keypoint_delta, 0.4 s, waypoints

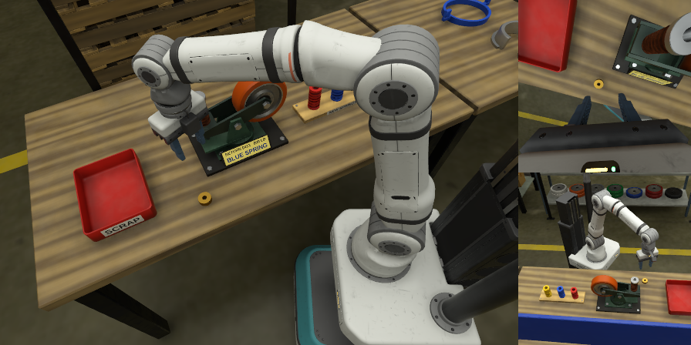R -186 553 463, 0 100 1, 67 -1 74, 50. Base. Camera 741, -5 82 57, 100 6 0

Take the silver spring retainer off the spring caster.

R501434586494499491510499508 B501500500
